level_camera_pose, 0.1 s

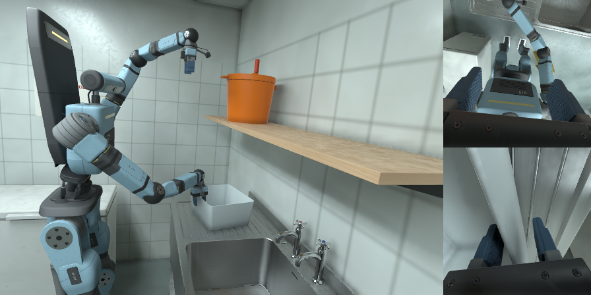R -88 608 1504, 9 99 4, -89 10 -44, 45. L -184 -158 1404, 0 100 0, 25 0 -97, 94. Camera 1620, 1 17 99, 100 -8 0
R478652626509599504411510456045 L454461601500600500525500403094

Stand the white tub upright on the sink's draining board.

R478646626508600505411509456055
